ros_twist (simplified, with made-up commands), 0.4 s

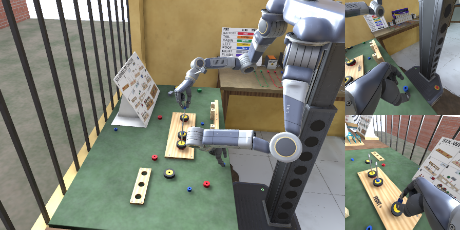R 467 -110 100, -17 39 -90, 86 50 5, 4, tips 16 33 125, 16 60 125, 7 44 68, -10 42 60, -22 41 55. L 279 209 35, -42 6 -91, 25 97 -5, 24, tips 15 -20 125, 15 -74 126, 7 -43 74, -10 -40 66, -22 -39 59. Base. Camera 424 1051 776, 8 -84 -53, -99 -10 1

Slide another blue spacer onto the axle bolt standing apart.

right_twist: {linear: {x: 0.001, y: -0.001, z: -0.108}, angular: {x: 0.00, y: 0.00, z: 0.00}}
right_gripper: {position: 0.000}
right_thumb: {thumb_x: 0.000, thumb_y: 0.000, thumb_z: 0.000}
right_index: {index_x: 0.000, index_y: 0.000, index_z: 0.000}
right_middle: {middle_x: 0.000, middle_y: 0.000, middle_z: 0.000}
right_ring: {ring_x: 0.000, ring_y: 0.000, ring_z: 0.000}
right_little: {little_x: 0.000, little_y: 0.000, little_z: 0.000}
left_twist: {linear: {x: 0.000, y: 0.000, z: 0.000}, angular: {x: 0.00, y: 0.00, z: 0.00}}
left_gripper: {position: 0.024}
left_thumb: {thumb_x: 0.000, thumb_y: 0.000, thumb_z: 0.000}
left_index: {index_x: 0.000, index_y: 0.000, index_z: 0.000}
left_middle: {middle_x: 0.000, middle_y: 0.000, middle_z: 0.000}
left_ring: {ring_x: 0.000, ring_y: 0.000, ring_z: 0.000}
left_little: {little_x: 0.000, little_y: 0.000, little_z: 0.000}
cmd_vel: {linear: {x: 0.000, y: 0.000}, angular: {z: 0.000}}
